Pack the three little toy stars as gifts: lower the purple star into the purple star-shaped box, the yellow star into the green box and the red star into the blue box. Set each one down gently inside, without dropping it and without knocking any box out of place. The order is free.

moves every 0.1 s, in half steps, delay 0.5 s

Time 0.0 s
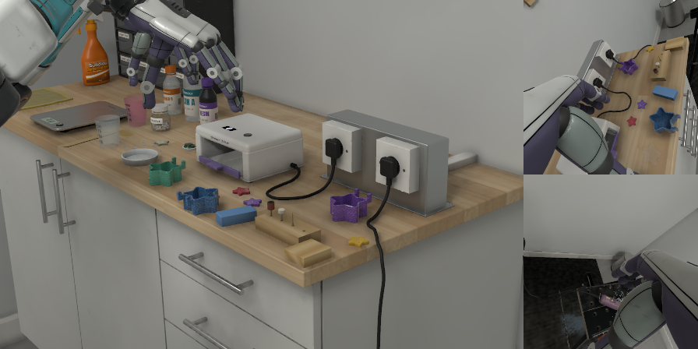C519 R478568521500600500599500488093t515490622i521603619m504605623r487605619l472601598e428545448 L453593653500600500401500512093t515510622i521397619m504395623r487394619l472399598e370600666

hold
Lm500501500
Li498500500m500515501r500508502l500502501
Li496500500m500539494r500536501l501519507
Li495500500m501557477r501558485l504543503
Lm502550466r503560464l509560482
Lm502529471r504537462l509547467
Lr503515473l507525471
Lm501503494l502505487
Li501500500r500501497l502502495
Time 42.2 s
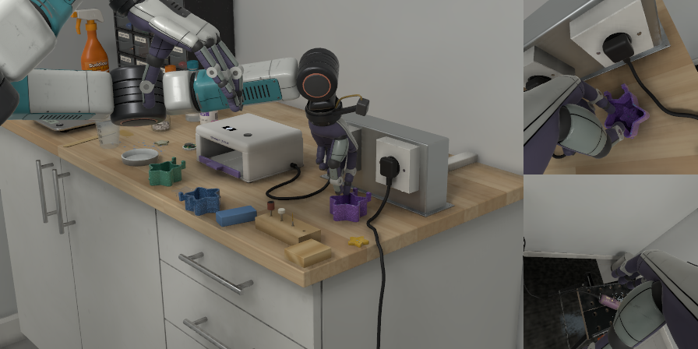C519 R477567521500600500599500488093t515490622i521603619m504605623r487605619l472601598e428545448 L531638622484595472452468418000t522453619i521417623m507464587r491468581l482468572e444593624

L499494460511488495500
L503498431515482493500
L506504413519480494500e525502449
L507512404520480492500
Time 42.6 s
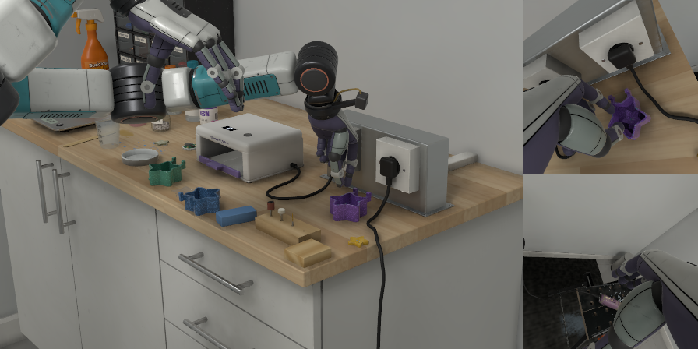C519 R478567521500600500599500488093t515490622i521603619m504605623r487605619l472601598e428545448 L531634622486596476451472417000t522452619i521417623m507464587r491468581l482468572e444592625

L507514409519480491500
L503516428515482493500
L501512454512486497500
L501506478507492497500
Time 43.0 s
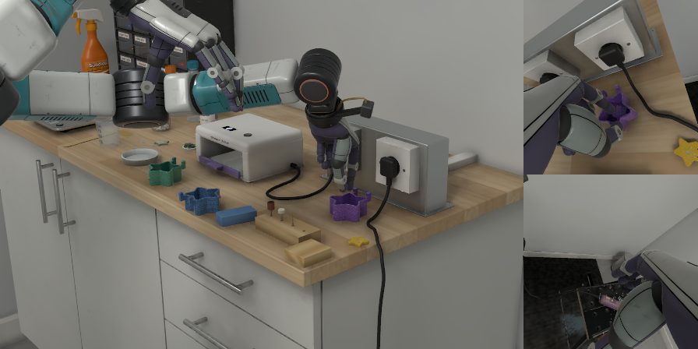C519 R478568521500600500599500488093t515490622i521603619m504605623r487605619l472601598e428545448 L532634611492598483459481411000t521451618i521417623m507464587r491468581l482468572e445593621

hold
L499500502
hold
hold
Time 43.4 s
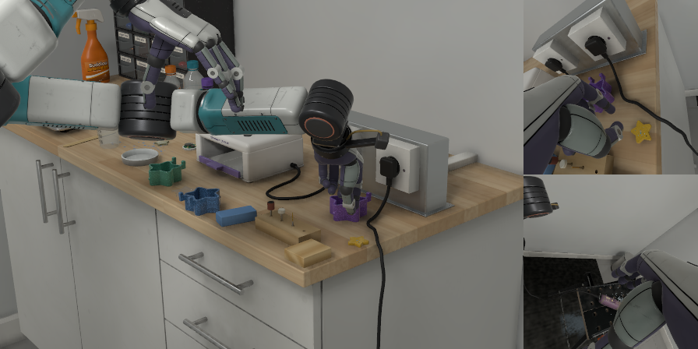C519 R478568521500600500599500488093t515490622i521603619m504605623r487605619l472601598e428545449 L533638594499600496472496404000t521451618i521417623m507464587r491468581l482468572e451595606

hold
L498498499
L500498497
R498498499
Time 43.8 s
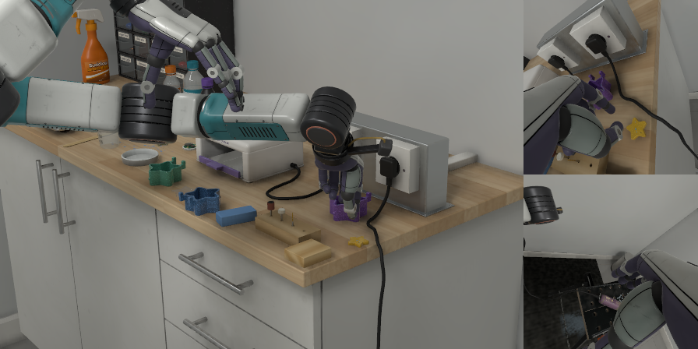C519 R478568521500600500599500488093t515490622i521603619m504605623r487605619l472601598e428545449 L534638592500600498474498403000t521451618i521417623m507464587r491468581l482468572e451595603

R500500500
L498498503
R499498502
Lt499504502
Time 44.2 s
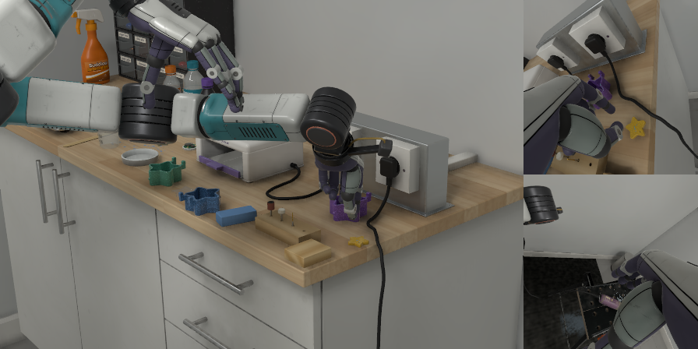C519 R477568521500600500599500488093t515490622i521603619m504605623r487605619l472601598e427545448 L534638592500600498474498404000t521451618i521417623m507464587r491468581l482468572e452595603

hold
R498500499 L500498497
hold
hold
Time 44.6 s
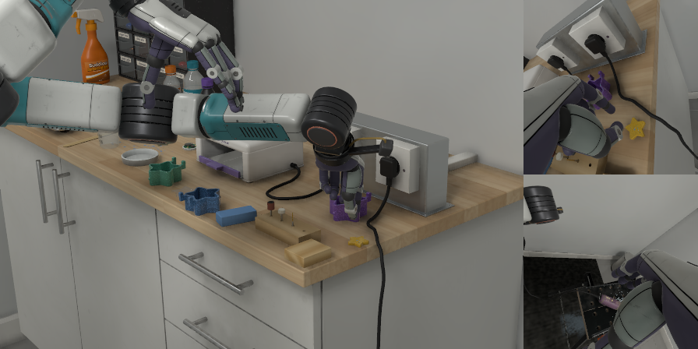C519 R477568521500600500599500488093t515490622i521603619m504605623r487605619l472601598e427545448 L534638592500600498474498403000t521451618i521417623m507464587r491468581l482468572e452595602

L500500500
hold
hold
hold
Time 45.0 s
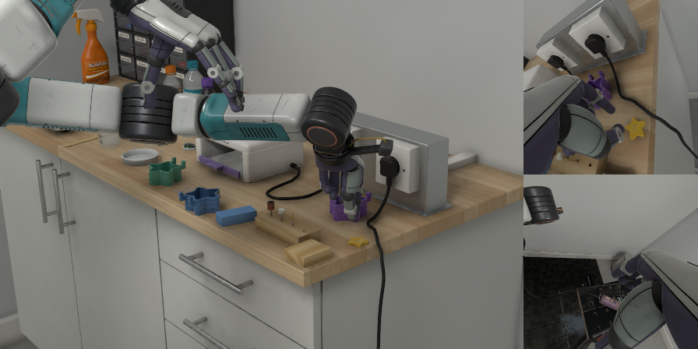C519 R478568521500600500599500488093t515490622i521603619m504605623r487605619l472601598e428545448 L534638592499600498474498404000t521455620i521417623m507464587r491468581l482468572e452595603

hold
L498516499t500499500
L498532496
L499538494
L499536494
L500528497
L498520499t499501500
L498514499
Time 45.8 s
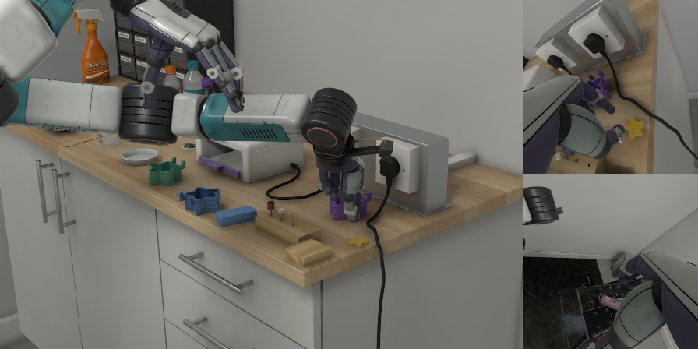C519 R478568521500600500599500488093t515490622i521603619m504605623r487605619l472601598e428545448 L534639592500600498474498404000t521455620i521417623m507464587r491468581l482468572e452596602

L500510500
Lt500499500
L499504502t500499500
L501504498
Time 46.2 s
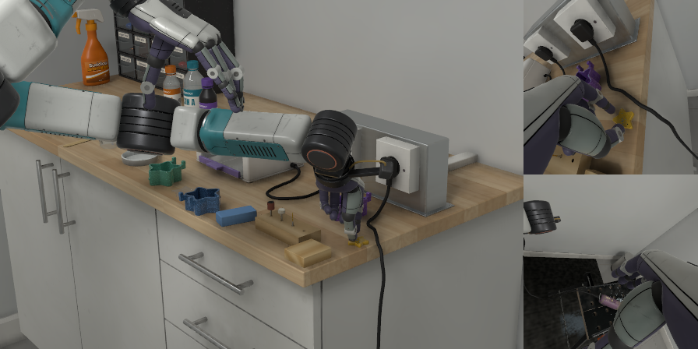C519 R478568521500600500599500488093t515490622i521603619m504605623r487605619l472601598e428545448 L534647591499600498474498404000t521454620i521417623m507464587r491468581l482468572e451599601

hold
Lt500501500
Lt501494497
hold
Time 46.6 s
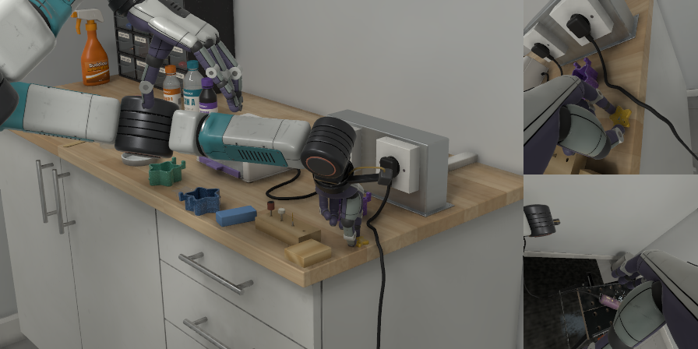C519 R477568521500600500599500488093t515490622i521603619m504605623r487605619l472601598e428545449 L534649591500600498474498403000t521455620i521417623m507464587r491468581l482468572e451600600

hold
Lt500495497
Lt500495497
Lt500495497
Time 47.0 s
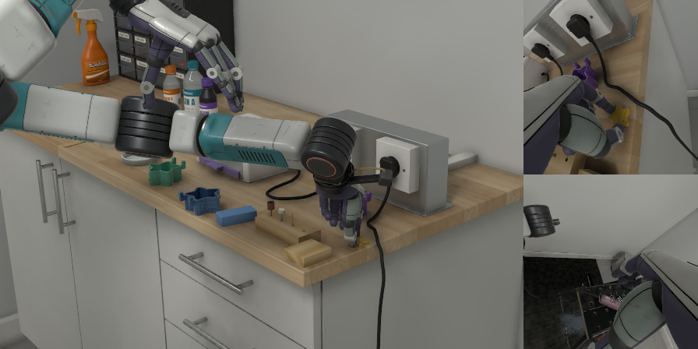C519 R477568521500600500599500488093t515490622i521603619m504605623r487605619l472601598e428545448 L534649591500600498474498403000t521454620i520417623m507464587r491468581l482468572e451600600

Lt500495497
Lt500495497
hold
Li500501500
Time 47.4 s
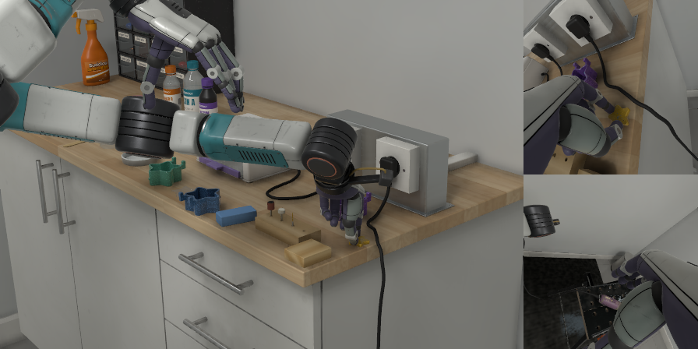C519 R478568520500600500599500488093t515490622i521603619m504605623r487605619l472601598e428545448 L534649590500600498474498403000t522449617i520416623m507464587r491468581l482468572e451600600

Lt500496498
Li500501500
hold
L498502503t500497498
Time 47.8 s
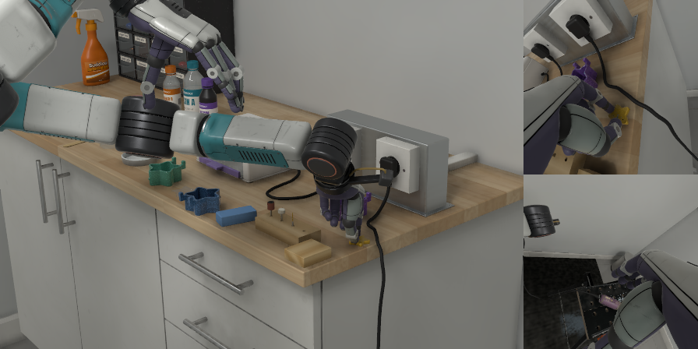C519 R478568520500600500599500488093t515490622i521603619m504605623r487605619l472601598e428545448 L534649590500600498474498403000t522447616i520416623m507464587r491468581l482468572e451600600

R498498503 L498500503
L498496503
L499492502
R500500500 L499488502
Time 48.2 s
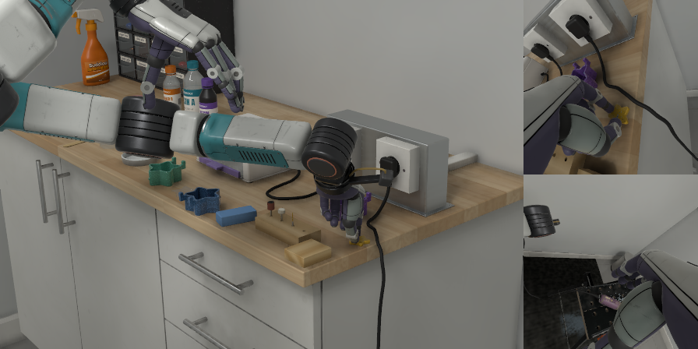C519 R478568520500600500599500488093t515490622i521603619m504605623r487605619l472601598e428545448 L534649590500600498474498404000t522447616i520416623m507464587r491468581l482468572e451600600

L499484502t500498499
L500482500
L500488500i500501500
hold
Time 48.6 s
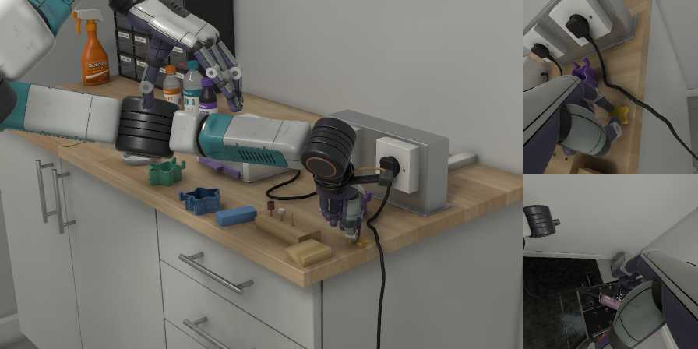C519 R477567521500600500599500488093t515490622i521603619m504605623r487605619l472601598e427545448 L534649590500600498474498404000t522446615i521415622m507464587r491468581l482468572e451600600

L498498499
hold
hold
hold
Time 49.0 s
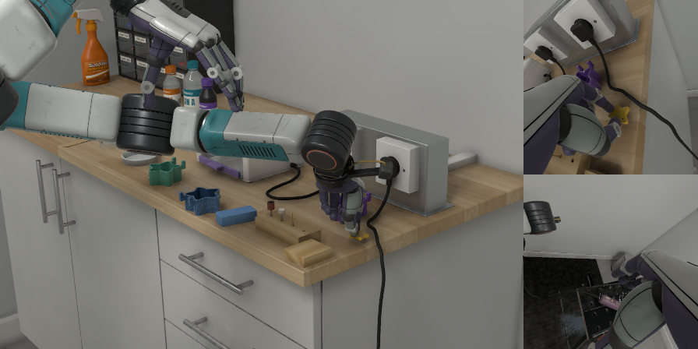C519 R478568521500600500599500488093t515490622i521603619m504605623r487605619l472601598e428545448 L534646591500600498474498403000t522446615i521415622m507464587r491468581l482468572e451599601

L494482505499502502500
L485464514e494482535
L468456531497504500500e485488566
L449456547494504501500
L437462561493504503500
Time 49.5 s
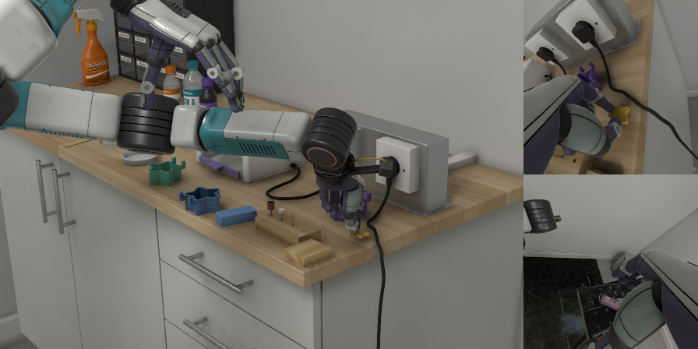C519 R478568521500600500599500488093t515490622i521603619m504605623r487605619l472601598e428545448 L534646591500600498474498404000t522446615i521415622m507464587r491468581l482468572e451599601

R496498502 L429468567493504503500
L426476568495504504500
L428482566495504504500
L426484568495504504500e436490585
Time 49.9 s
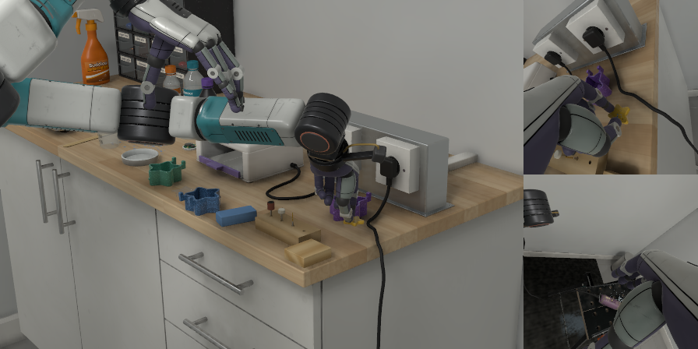C519 R478568520500600500599500488093t515490622i521603619m504605623r487605619l472601598e428545448 L530640594499600497472497404000t522446615i521415622m507464587r491468581l482468572e450597609

L425486569495504504500
L424490571495504504500
L424492571493504503500
L424494571493504503500
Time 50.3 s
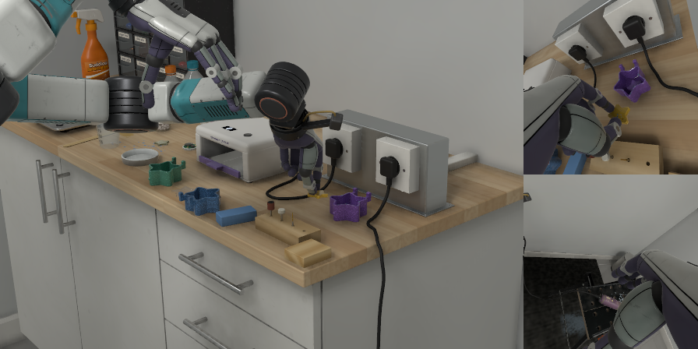C519 R477568521500600500599500488093t515490622i521603619m504605623r487605619l472601598e428545449 L515633608498600492469492405000t522446615i521415622m507464587r491468581l482468572e439598630

L424494571495504504500
L424496571495504504500
L425498569495504504500
L425498569496504502500
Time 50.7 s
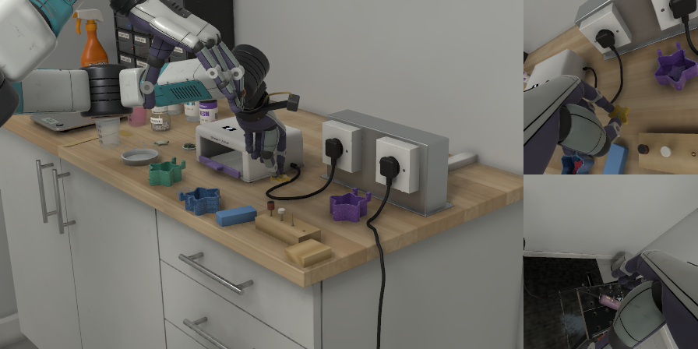C519 R478568521500600500599500488093t515490622i521603619m504605623r487605619l472601598e428545448 L499630623496599489466488407000t522446615i521415622m507464587r491468581l482468572e424596648

L424500568494504501500
L423502570493504503500
L425504570495504504500
L427506571495504504500e411436500
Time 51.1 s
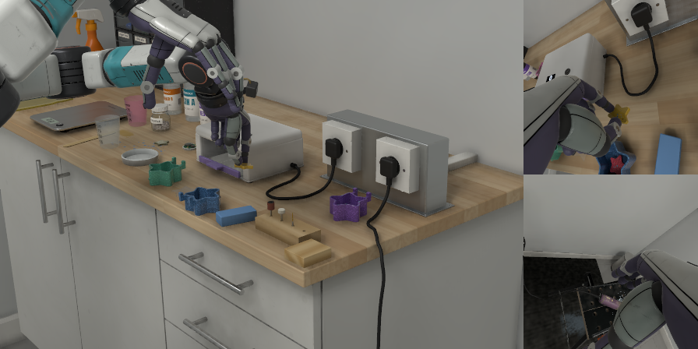C519 R478568521500600500599500488093t515490622i521603619m504605623r487605619l472601598e428545448 L482629639493599485464483408000t522446615i521415622m507464587r491468581l482468572e403589662

L425508570494502501500
L430510563494502501500
L440514556496504502500
L457514543496504502500
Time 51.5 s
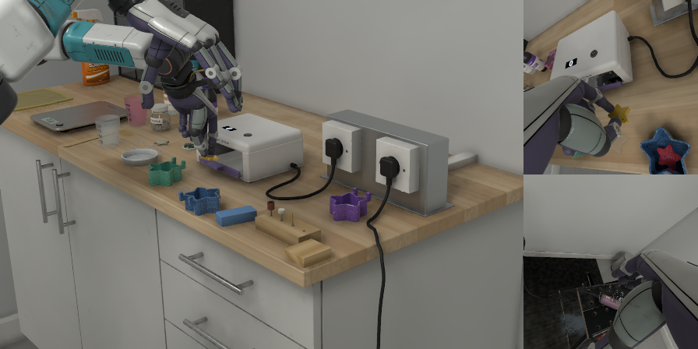C519 R477567521500600500599500488093t515490622i521603619m504605623r487605619l472601598e427545448 L465630654492598481461479410000t522446615i521415622m507464587r491468581l482468572e381573668

L468512531
R498498499 L484508516499502502500
L495502504
hold
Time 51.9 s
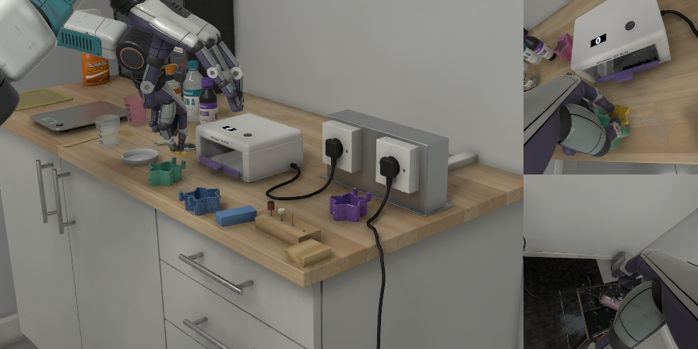C519 R477568521500600500599500488093t515490622i521603619m504605623r487605619l472601598e428545449 L449632668489597477459475412000t522446615i521415622m507464587r491468581l482468572e363560667

hold
L501504496
L500510493500502500500
L499514494
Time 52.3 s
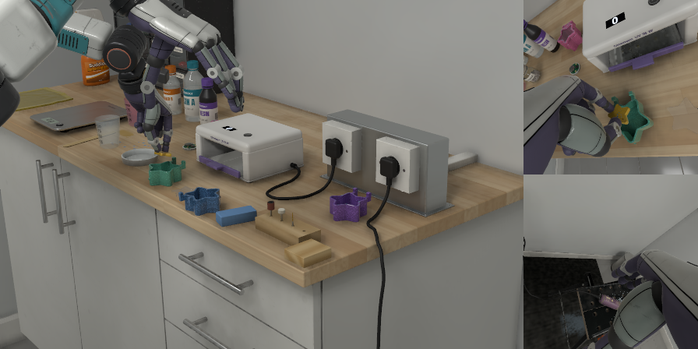C519 R477568521500600500599500488093t515490622i521603619m504605623r487605619l472601598e428545448 L442634676488596475457472414000t522446615i521415622m507464587r491468581l482468572e358556666

L498516496
L498522499
L500524500
L500526500
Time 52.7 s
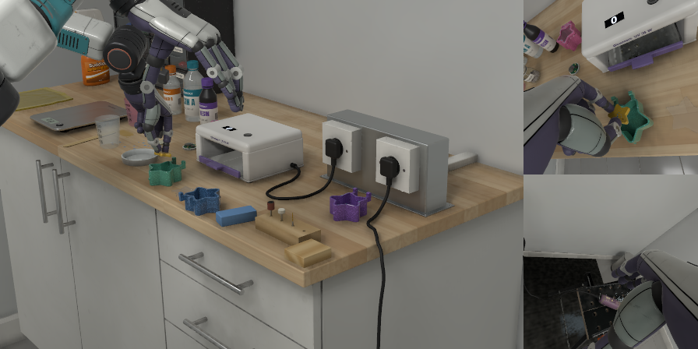C519 R477568521500600500599500488093t515490622i521603619m504605623r487605619l472601598e428545448 L442635675487596475457472414000t522446615i521415622m507464587r491468581l482468572e358556666

L497526500
R497498500 L497520500
L500514500
R502500497 L504512498
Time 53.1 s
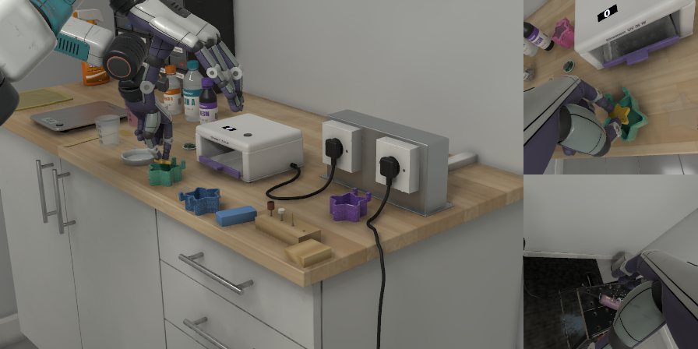C519 R477568521500600500599500488093t515490622i521603619m504605623r487605619l472601598e428545448 L442639674487596475456472415000t522446615i521415622m507464587r491468581l482468572e359557666

L501508498
hold
hold
L500500500
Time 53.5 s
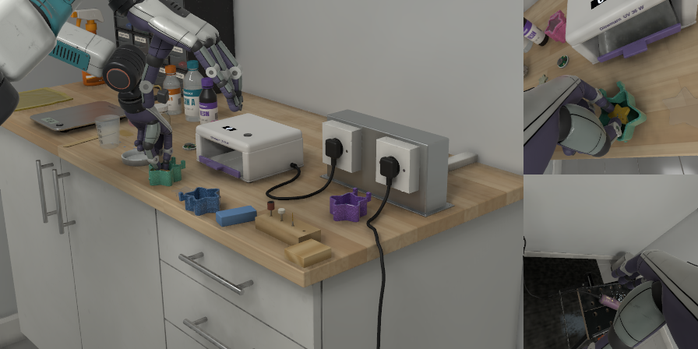C519 R477567521500600500599500488093t515490622i521603619m504605623r487605619l472601598e428545449 L441644675487596475457472414000t522446615i521415622m507464587r491468581l482468572e360558667

R499500502 L497500500
Lt499505503i500501500
L499500502500500500500i499500500
Lt499505503i500499500
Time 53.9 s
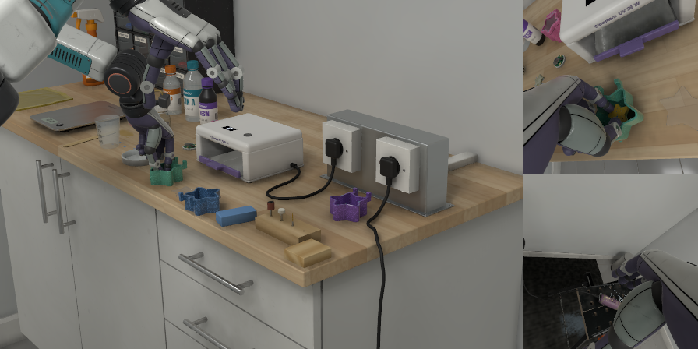C519 R478567521500600500599500488093t515490622i521603619m504605623r487605619l472601598e428545448 L442646674487596475456472414000t522446615i521415622m507464587r491468581l482468572e361559667

Lt499505502i500499500
L498500499
Lt500503501
hold
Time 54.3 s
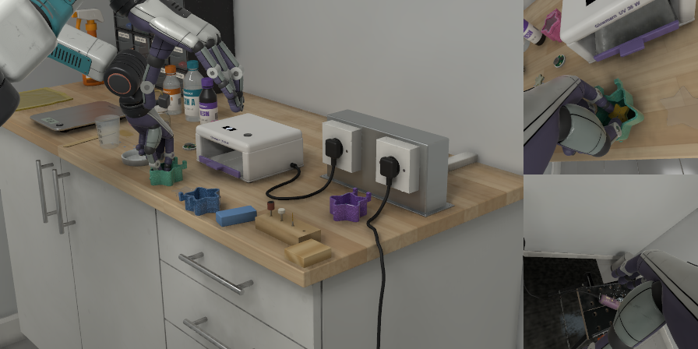C519 R478568521500600500599500488093t515490622i521603619m504605623r487605619l472601598e428545448 L442646674487596475456472414000t522447616i521415622m507464587r491468581l482468572e361558667

Lt500501500
Lt500500499
hold
Lt500499500
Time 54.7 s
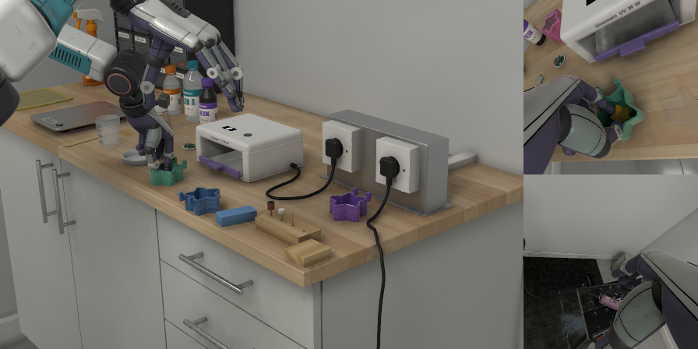C519 R478568521500600500599500488093t515490622i521603619m504605623r487605619l472601598e428545448 L442646675487596475456472414000t522451618i520416623m507464587r491468581l482468572e361558667

hold
L500500500
L500500500499500502500
L500498503488500506500t500499500
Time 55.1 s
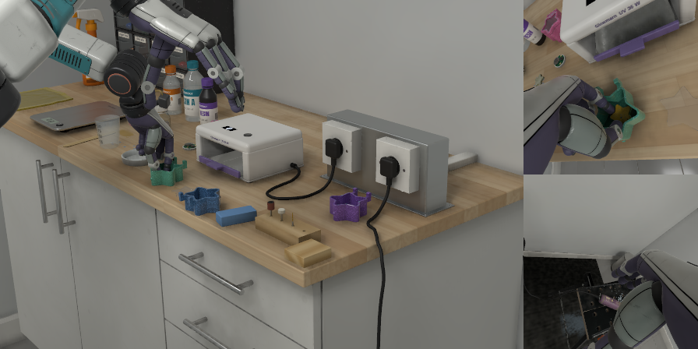C519 R478568521500600500599500488093t515490622i521603619m504605623r487605619l472601598e428545448 L442646675487596475456472414000t522450617i520416623m507464587r491468581l482468572e361558667

L500494503477500511500t500500501
L500490503484500508500
L500486500
L500474497504500498500
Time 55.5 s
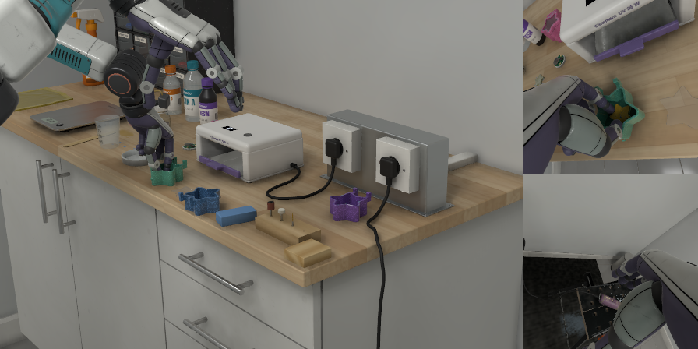C519 R478568521500600500599500488093t515490622i521603619m504605623r487605619l472601598e427545448 L442646674487596475456472414000t522449617i520416623m507464587r491468581l482468572e361558667

L500464497509500494500t499500500
L498456499513500492500e476490495
L498454499515500493500
L498470499511500495500
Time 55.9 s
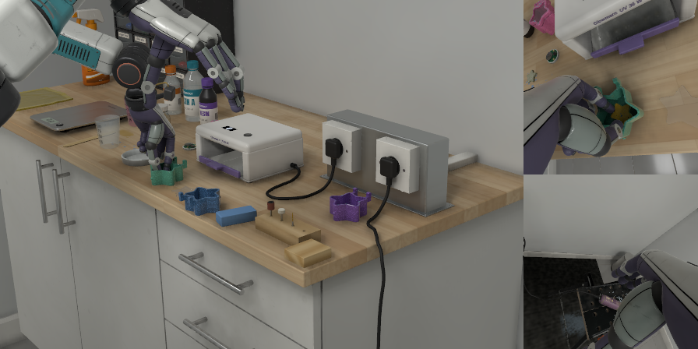C519 R478568521500600500599500488093t515490622i521603619m504605623r487605619l472601598e428545449 L442645675482592466458461418000t522450618i520415622m507464587r491468581l482468572e363559667

Lt499500499
hold
hold
L493486493501504498500t495517504i495512501r500501498l500500499
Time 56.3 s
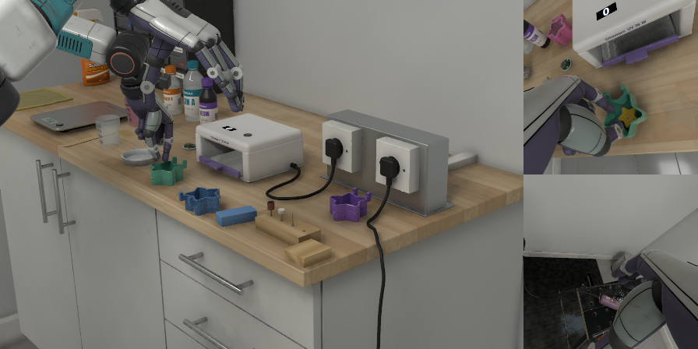C519 R478568521500600500599500488093t515490622i521603619m504605623r487605619l472601598e428545448 L442636675486595473457469415000t522450618i520415622m507464587r491468581l482468572e359557666

L486472485505508496500t493529505
L479460478509510494500t494529504i496505500
L472454470510514493500t497522501i499496499r500500498
L467450464511514491500t499515500i499491500
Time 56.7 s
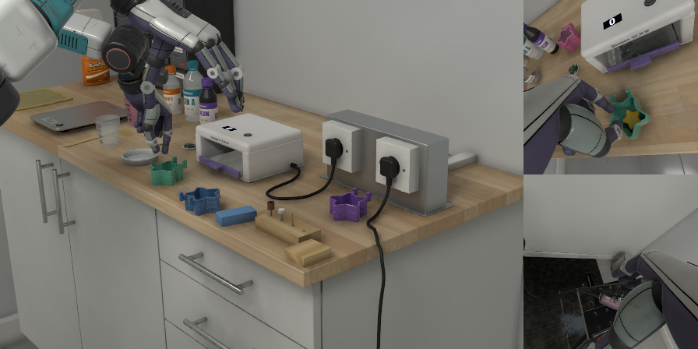C519 R478568521500600500599500488093t515490622i521603619m504605623r487605619l472601598e428545448 L442634675487596476456473414000t522450617i520415622m507464587r491468581l482468572e357556666

L462448460511514491500t500512500i500490499
R496498499 L459448458510514493500t500512500i500489499
L462452457510514493500t500511500i500489498
L466458458510514493500t500511500i500489498
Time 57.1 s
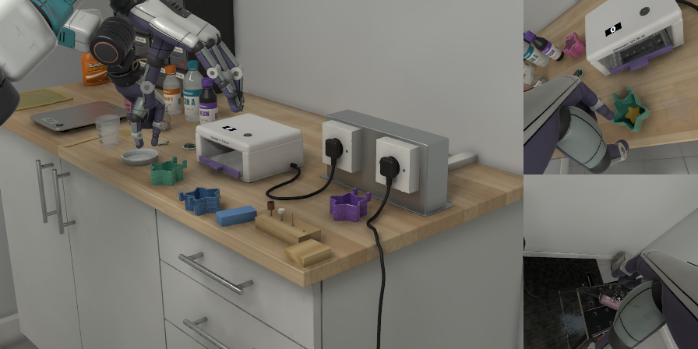C519 R478568521500600500599500488093t515490622i521603619m504605623r487605619l472601598e428545448 L439628671489598482450479416018t515477622i515424623m507464587r491469580l482468571e352553664

L468464462510514493500t500511500i500490498
L471474469507512493500t500511500i501490497e453502473
L476484478505510496500t500508500e462518485
L488492489e476518495
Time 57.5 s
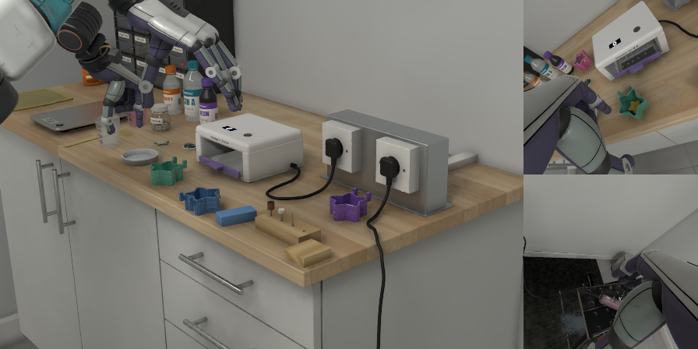C519 R477567521500600500599500488093t515490622i521603619m504605623r487605619l472601598e428545449 L430616663494599491440490421040t515494622i515411622m507464587r491469579l482468570e339547658

L496498499
L499500502500500500500
hold
hold
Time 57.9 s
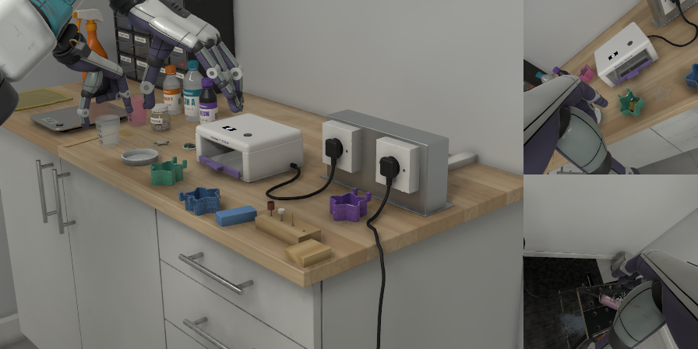C519 R477568521500600500599500488093t515490622i521603619m504605623r487605619l472601598e428545448 L424609655500600499432499426061t515507622i515398619m507464587r491469579l482468570e327545651

hold
hold
hold
hold
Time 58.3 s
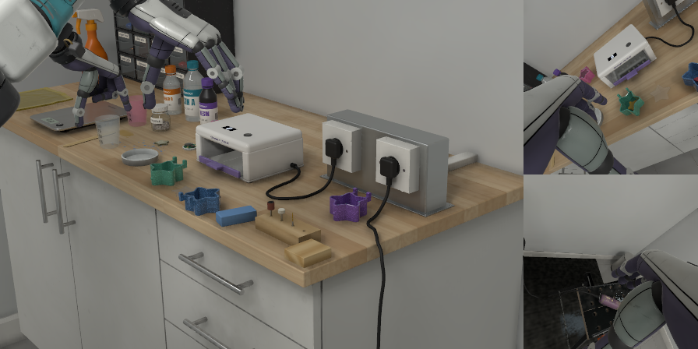C519 R478568521500600500599500488093t515490622i521603619m504605623r487605619l472601598e428545448 L423609654500600500431500428065t515510622i516396618m507464587r491469579l482468570e325547650

hold
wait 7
R497498500
hold
hold
